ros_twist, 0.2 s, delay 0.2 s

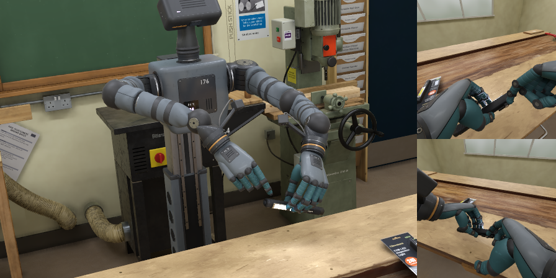R 602 -16 137, -3 54 -84, 100 -1 -4, 41, tips 15 8 124, 15 86 125, 6 44 74, -10 40 66, -22 39 60. L 663 30 98, -9 -53 -85, -99 14 2, 14, tips 14 -28 125, 21 -58 126, 4 -57 125, -13 -56 121, -27 -54 109. Camera 1873 -595 710, -90 32 -30, 35 93 -7

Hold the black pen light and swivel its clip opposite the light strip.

right_twist: {linear: {x: 0.001, y: -0.028, z: 0.012}, angular: {x: 0.00, y: 0.00, z: 0.00}}
right_gripper: {position: 0.042}
right_thumb: {thumb_x: 0.000, thumb_y: 0.000, thumb_z: 0.000}
right_index: {index_x: 0.000, index_y: 0.000, index_z: 0.000}
right_middle: {middle_x: 0.000, middle_y: 0.000, middle_z: 0.000}
right_ring: {ring_x: 0.000, ring_y: 0.000, ring_z: 0.000}
right_little: {little_x: 0.000, little_y: 0.000, little_z: 0.000}
left_twist: {linear: {x: -0.001, y: -0.002, z: 0.001}, angular: {x: 0.00, y: 0.00, z: 0.00}}
left_gripper: {position: 0.000}
left_thumb: {thumb_x: 0.000, thumb_y: 0.000, thumb_z: 0.000}
left_index: {index_x: 0.000, index_y: 0.000, index_z: 0.000}
left_middle: {middle_x: 0.000, middle_y: 0.000, middle_z: 0.000}
left_ring: {ring_x: 0.000, ring_y: 0.000, ring_z: 0.000}
left_little: {little_x: 0.000, little_y: 0.000, little_z: 0.000}
